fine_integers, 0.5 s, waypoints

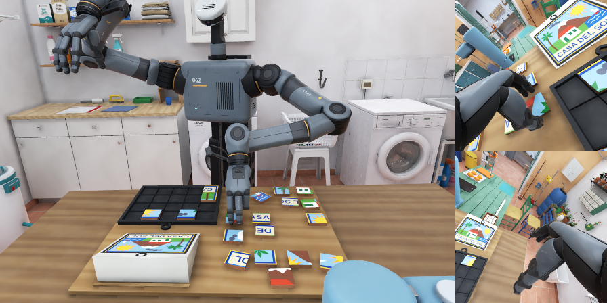R 562 -200 453, 0 0 -100, 100 0 0, 96, tips 17 -13 122, 29 106 123, 6 107 125, -18 107 121. L 529 194 40, 0 0 -100, -95 -31 0, 57, tips 16 -10 124, 27 -83 125, 6 -83 125, -13 -40 66. Base. Camera 1251 410 497, -90 -29 -34, -29 96 -3
56226,-19995,45286,-22215,-22184,-10,9600,1685,-1271,12193,2906,10599,12348,560,10703,12460,-1797,10682,12107,52948,19398,4004,-25417,18442,1,5699,1626,-982,12365,2687,-8322,12457,560,-8340,12486,-1312,-4032,6637,0,0,0

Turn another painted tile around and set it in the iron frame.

56208,-20035,45306,-22218,-22191,-6,9600,1683,-1267,12195,2905,10594,12350,560,10698,12462,-1797,10677,12109,52948,19398,2604,-25432,18417,-5,3369,1682,-1637,12366,2675,-7696,12457,560,-7691,12488,-1333,-4034,6568,5,0,-3
